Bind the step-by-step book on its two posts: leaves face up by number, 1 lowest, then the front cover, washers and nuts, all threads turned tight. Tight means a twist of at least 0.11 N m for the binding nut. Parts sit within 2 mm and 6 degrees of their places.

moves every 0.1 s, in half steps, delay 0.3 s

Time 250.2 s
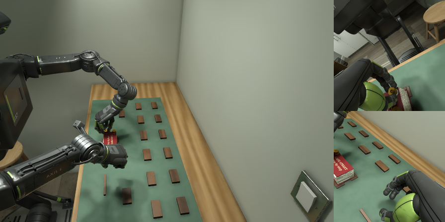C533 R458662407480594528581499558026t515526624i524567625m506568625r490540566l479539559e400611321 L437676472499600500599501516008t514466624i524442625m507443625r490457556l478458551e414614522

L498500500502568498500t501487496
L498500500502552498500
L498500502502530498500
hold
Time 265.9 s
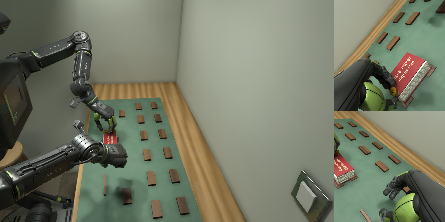C533 R458662407480594528581499558026t515526624i524567625m506568625r490540566l479539559e400611321 L437675472499600499400499498023t515472625i524435626m506434625r490460566l478461560e403598540

L496498501502396502500
L496500501500396502500e528526432
L497500503500400502500e518502441
L497500503500408500500e510478443
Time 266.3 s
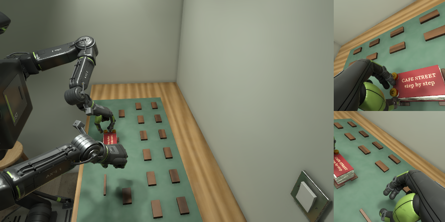C533 R459662407480594528581499558026t515526624i524567625m506568625r490540566l479539559e400611321 L437675472500600500431500428023t515472625i524435626m506434625r490460566l478461560e412601522

L496500499502420500500e503462442
L498502498500440500500e489422425
L500502500500456500500e480410418
L500498502500470500500e481440441
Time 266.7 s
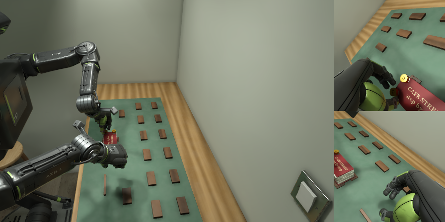C533 R459662407480594528581499558026t515526624i524567625m506568625r490540566l479539559e400611321 L437675472500600500497500400023t515472625i524435626m506434625r490460566l478461560e415597510

L498498502498486500500
L497498505498496500500
hold
hold
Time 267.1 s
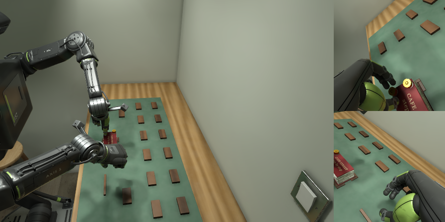C533 R458662407480594528581499558026t515526624i524567625m506568625r490540566l479539559e400611321 L437676472500600501527501404023t515472625i524435626m506434625r490460566l478461560e411584498

Lt500494500i500507500m500504501
hold
L498498500t500494499i500507499m500505500
Lt500499500i499507500m500506500
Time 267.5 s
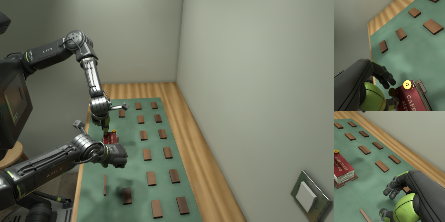C533 R459662407480594528581499558026t515526624i524567625m506568625r490540566l479539559e400611321 L437676472500600500528500404022t515472625i524435626m506434625r490460566l478461560e411584498

Li499502500m500506500
Li499501499m500505500
Lt501495499i499505498m500501499
Lt502489497i499508498m500503498r500500498l501500498
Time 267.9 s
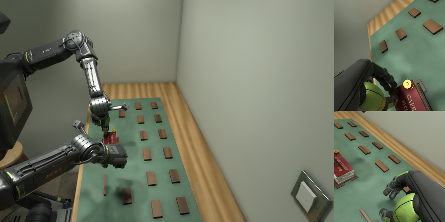C533 R459662407480594528581499558026t515526624i524567625m506568625r490540566l479539559e400611321 L437676472500600500528500404011t514468625i524442627m506441626r490460566l478461560e411584498

Lt502487496i499509498m500504497r500500497
Lr500500497l501499497
L496500501500508500500t501489497r500500497
L497502503500524500500r500500497l501500497e505512513
